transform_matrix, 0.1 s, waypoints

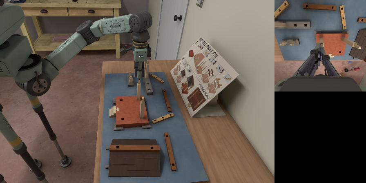R 714 -7 202, 2 -1 -100, 0 -100 1, 0. Base. Camera 614 -676 670, 11 76 -65, 99 -11 3
matrix: 1.000 0.000 0.019 0.714 0.000 -1.000 -0.009 -0.007 0.019 0.009 -1.000 0.202; gripper: 0.000
base: 0.000 0.000 0.000

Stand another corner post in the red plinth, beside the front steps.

matrix: 1.000 0.000 0.019 0.715 0.000 -1.000 -0.009 -0.002 0.019 0.009 -1.000 0.205; gripper: 0.001
base: -0.001 0.000 0.000
